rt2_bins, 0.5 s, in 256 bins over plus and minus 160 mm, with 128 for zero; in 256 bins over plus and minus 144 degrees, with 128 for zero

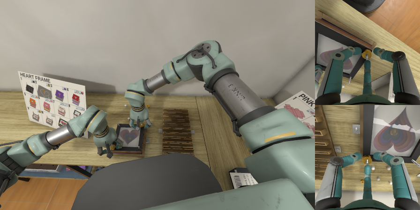R 477 8 70, 0 -1 -100, 62 78 0, 34, tips 0 -25 147, 22 12 147, -22 13 147. L 380 161 68, 0 0 -100, -74 67 0, 34, tips 0 25 147, 22 -13 146, -22 -13 147. Base. Camera 103 -12 668, 63 -11 -76, -17 -98 0

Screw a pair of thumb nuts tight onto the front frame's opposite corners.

0 128 128 127 128 128 128 212 128 133 128 123 125 128 131 126 128 129 128 128 128 128 128 210 128 124 128 125 130 128 131 130 128 128 128 128
